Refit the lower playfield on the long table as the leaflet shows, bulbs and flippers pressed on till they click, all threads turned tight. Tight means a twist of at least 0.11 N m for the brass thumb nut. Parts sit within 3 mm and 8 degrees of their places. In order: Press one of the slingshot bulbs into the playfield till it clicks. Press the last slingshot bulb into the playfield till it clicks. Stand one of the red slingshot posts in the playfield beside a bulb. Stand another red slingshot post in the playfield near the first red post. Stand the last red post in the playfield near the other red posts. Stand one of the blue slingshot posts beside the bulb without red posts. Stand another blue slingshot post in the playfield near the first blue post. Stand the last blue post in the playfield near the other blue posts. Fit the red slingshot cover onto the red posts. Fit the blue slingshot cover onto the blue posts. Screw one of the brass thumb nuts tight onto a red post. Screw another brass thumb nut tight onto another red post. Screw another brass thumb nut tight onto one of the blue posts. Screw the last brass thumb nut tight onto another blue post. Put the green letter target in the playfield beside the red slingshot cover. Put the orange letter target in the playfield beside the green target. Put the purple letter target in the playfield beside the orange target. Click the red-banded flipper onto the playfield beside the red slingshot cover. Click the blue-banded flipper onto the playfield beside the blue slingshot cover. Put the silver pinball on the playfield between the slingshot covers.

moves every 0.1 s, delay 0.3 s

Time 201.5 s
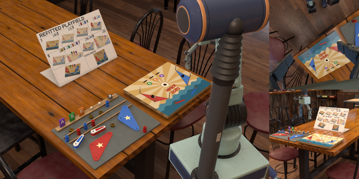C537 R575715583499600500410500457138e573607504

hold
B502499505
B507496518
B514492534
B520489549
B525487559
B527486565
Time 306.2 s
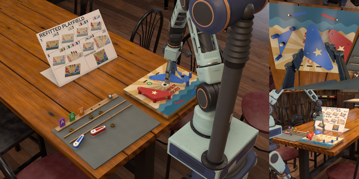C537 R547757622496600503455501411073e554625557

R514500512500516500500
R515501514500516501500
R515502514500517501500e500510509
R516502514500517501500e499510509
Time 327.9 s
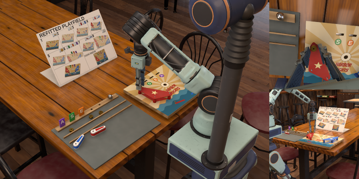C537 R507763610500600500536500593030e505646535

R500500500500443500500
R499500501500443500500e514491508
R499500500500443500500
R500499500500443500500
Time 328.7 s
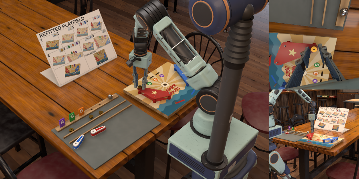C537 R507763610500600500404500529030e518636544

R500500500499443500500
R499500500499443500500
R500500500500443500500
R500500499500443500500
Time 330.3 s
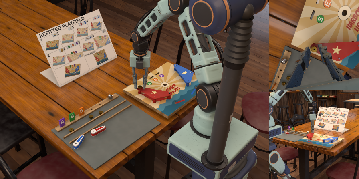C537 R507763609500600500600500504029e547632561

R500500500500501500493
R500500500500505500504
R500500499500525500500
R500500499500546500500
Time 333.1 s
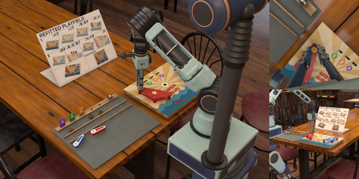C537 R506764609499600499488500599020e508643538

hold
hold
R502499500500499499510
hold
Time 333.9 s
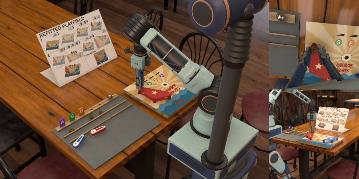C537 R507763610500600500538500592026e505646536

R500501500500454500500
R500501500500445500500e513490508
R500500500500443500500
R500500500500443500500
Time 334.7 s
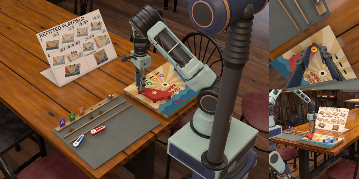C537 R507764610500600500441499581030e512640540

R500500499500443500500
R500500500500443500500
R500500500500443500500
R500500500500443500500
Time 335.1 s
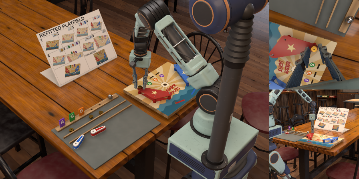C537 R507764610500600500400500507030e519636545

R500500500499443500500e516497509
R500500501499443500500
R500500500500444500500
R500500500500443500500
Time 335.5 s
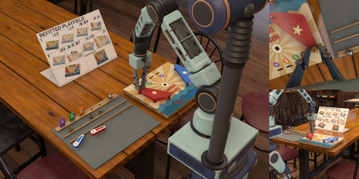C537 R507764609500600500430500428030e527633549

R500500500500443500500
R500500500500444500500
R500500500500443500500
R500500500499443500500e515500510
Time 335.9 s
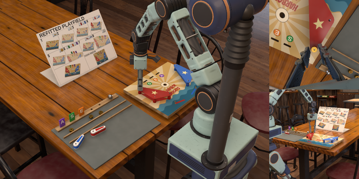C537 R507764609500600500511500401030e535632554

R500500500499443500500
R500500500500443500500
R500500500500448501485
R500500500500468501500
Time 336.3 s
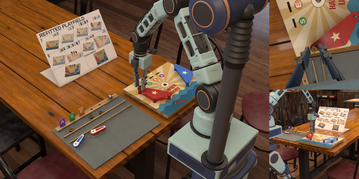C537 R507764610500600500583500444030e542631558

R500500500500490500500
hold
hold
R500500499500500500493
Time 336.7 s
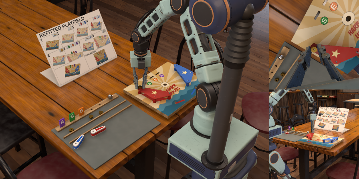C537 R507764610499600500599501512020e549632562

R500500499500504500504
R500500499500524500500
R500500499500546500500
R500500499500556500500
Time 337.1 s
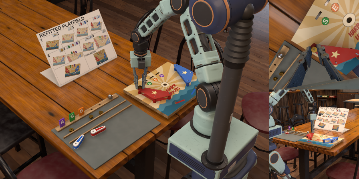C537 R507764610499600500599501513020e548632562

R500500499500557500500e480499489
R500500499500557500500
R500500500500556500500
R499500500500557500500
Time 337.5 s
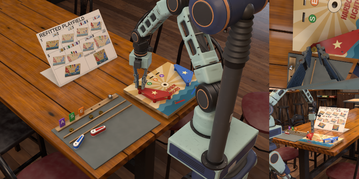C537 R507764610499600500590501456020e544631559

R499500500500557500500
R499500500500557500500
R499500500500557500500e480504489
R499500501500557500500
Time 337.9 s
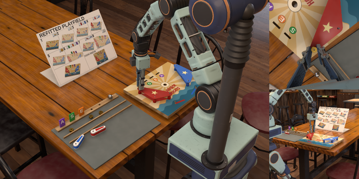C537 R507764609499600500525500403020e536631555

R499500501500557500500
R500500501500557500500
R500500501500557500500
R500500501500557500500
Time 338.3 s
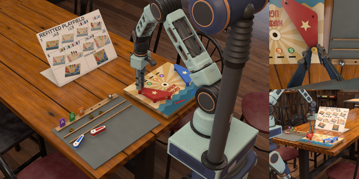C537 R507764609499600500442500418020e528632550

R500500501500556500500e481509488
R500500501500557499500
R501500501500557499500
R501500501501558499500
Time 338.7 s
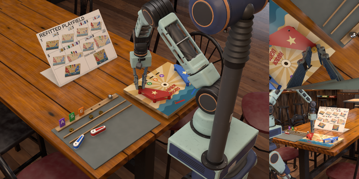C537 R507764609499600500400499492020e521635546

R501499501501558499500
R501499501500556499500
R502499501500556500500
R502499500500557499500e483514489
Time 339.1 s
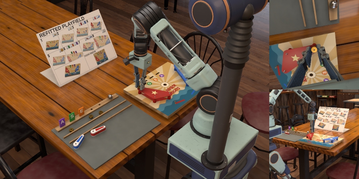C537 R506764609499600500430500572020e513639541

R502499500500554499500
R502499500500533499500
hold
hold
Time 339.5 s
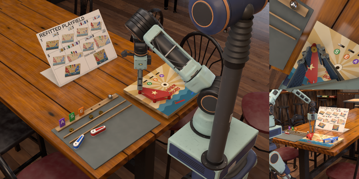C537 R506764610499600499510501600020e507645537

hold
R501499500500499499510
hold
hold
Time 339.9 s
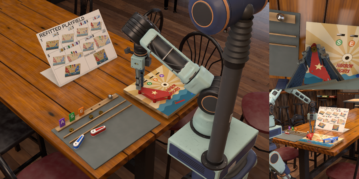C537 R506764610499600500538501592019e505647536

R500501499500500500500
R500501499500487500500
R500501499500464500500
R501501500500449500500
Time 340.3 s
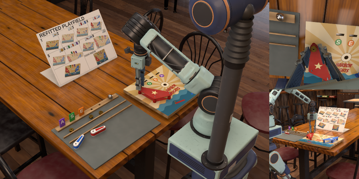C537 R507763610500600500538500592030e504647536

R501500500500444500500e513488508
R500500500500444500500
R499500500500444500500
R500500501500444500500
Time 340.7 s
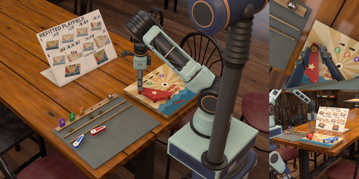C537 R507764610500600500493500600030e508643538

R500499500500444500500
R500500500500443500500
R500500500499444500500e515493510
R500500500499444500500
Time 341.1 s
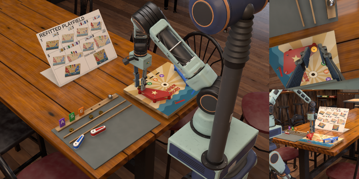C537 R507764610500600500420500560030e514638542

R500500500500444500500
R501500500500445500500
R500500500500444500500
R500500500500444500500
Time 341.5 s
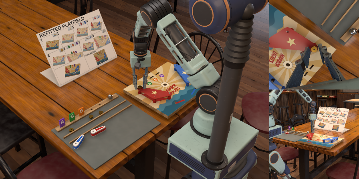C537 R507764610500600500402500478030e522635546

R500500500500444500500e515497509
R500500500499444500500
R500500500499445500500
R500500500500445500500
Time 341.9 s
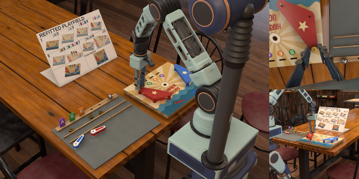C537 R507764610500600500452500412030e529632551

R500500500500444500500
R500500500500444500500
R500500500500444501500e516500509
R500500500500456501485
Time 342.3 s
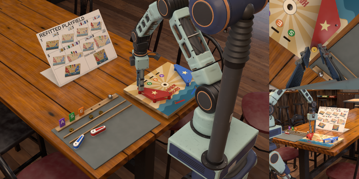C537 R507764610500600500535500406030e537631555

R500500500500480500500
R500500500
R499500500500500500500
hold
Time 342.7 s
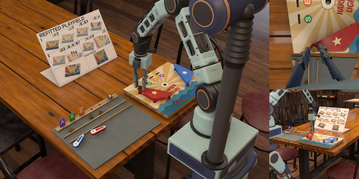C537 R507764610499600500591501458030e543631559

hold
R500500500500513500493
R500500500500536500504
R500500500500551500500
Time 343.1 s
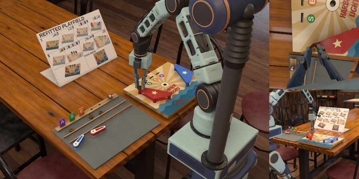C537 R507764610500600500593500462020e543631559

R500500500500555500500
R500500500500556500500
R500500500500556500500
R499500500500557500500
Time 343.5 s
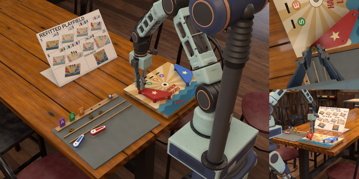C537 R507764610499600500566500425019e540631557

R499499500500556499500e479504488
R499499501500557499500
R500499501500557500500
R500499501501555500500
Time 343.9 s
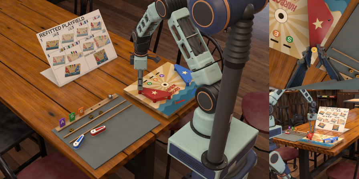C537 R507764609499600500487500401019e533632553

R500499501501556500500
R500499501500557500500
R500499501500555500500e481508488
R500499501501556499500
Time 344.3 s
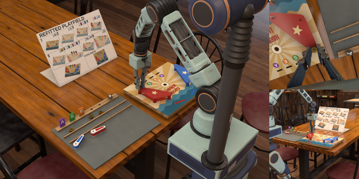C537 R507764609500600500416499445019e525634548

R501499501501556499500
R501499500500556500500
R500499500500556500504
R500499500500556499500
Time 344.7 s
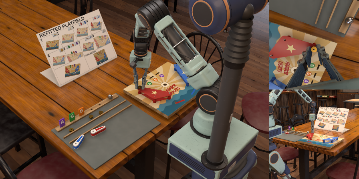C537 R507764610499600500404499528019e517637543

R500499500500556499500
R500499500500557500500e483514489
R500499500500557500500
R500500500500545500500
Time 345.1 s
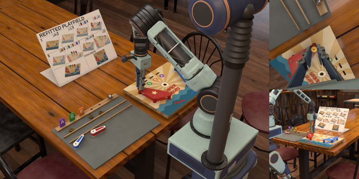C537 R507764610499600500457500590019e511641539

R501500500501521500500
R501500500501505500504
hold
hold
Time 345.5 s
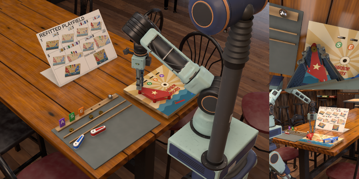C537 R506764610499600499534501594020e505647536

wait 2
R501500500500509499500
R501500500500518499500
R500500500500513500500
hold
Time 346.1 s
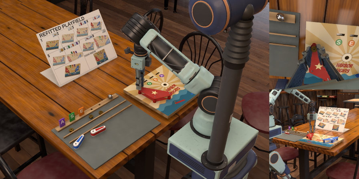C537 R507764609499600500538500592019e504647535

R500500501500502500500
hold
hold
R500500501500510500500
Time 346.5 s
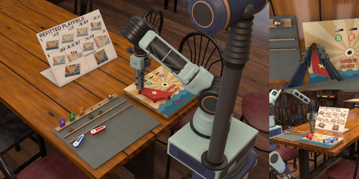C537 R507764609499600500553500585019e503648535

R500500501500518500500
R500500501500514500500
hold
hold
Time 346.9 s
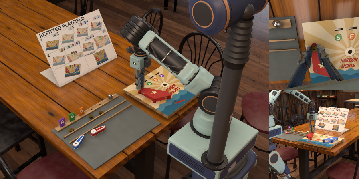C537 R507764609500600500558500582019e503649535

R501500500501501500510
hold
R500500500
hold
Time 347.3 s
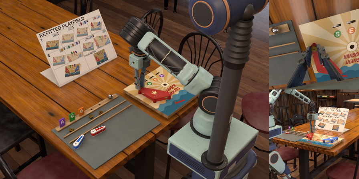C537 R507764610499600500567501574020e502649534

R499499500
R500493500
R499487499500498500500
R495485495499491500500
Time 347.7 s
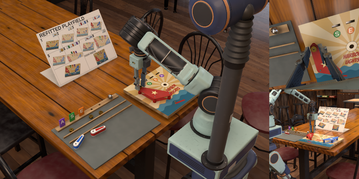C537 R507764610499600500568500574030e502649534

R489486491499482500503
R481490487500472500500e501489487
R476495483500464500500e500491486
R474498482500460500500
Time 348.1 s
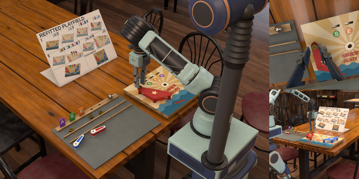C537 R506759609499600500563500578030e503646532

R473499482500459500500
R473500482500459500500
R473500481500459500500
R473500481500459500500
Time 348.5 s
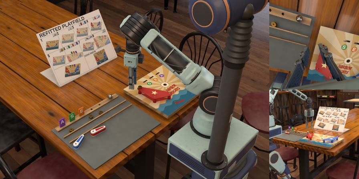C537 R496756602499600500516500599033e504641527

R473500481500458500500
R474500482500459500500
R473500481499458500500e501497495
R473500481499458500500e500498495
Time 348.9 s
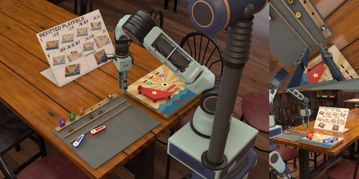C537 R484756593500600500455500589033e506638523

R473500481500459500500e501498497
R473499482500459501500e501498498
R475500482499460501500
R477500484500465500500
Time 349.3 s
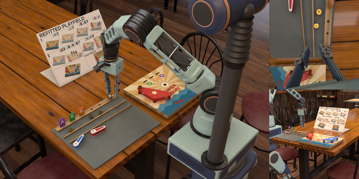C537 R473756585500600500410500544033e506636521

R483500488500473500500
R486500490500478500500
R489501493500482500500
R488501492499483500500
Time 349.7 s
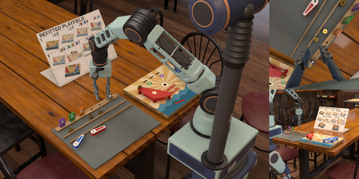C537 R462756577500600500401500487033e507636520

R489502492499483500500
R489503492500483500500
R489504492500483501500
R490505493500485501500
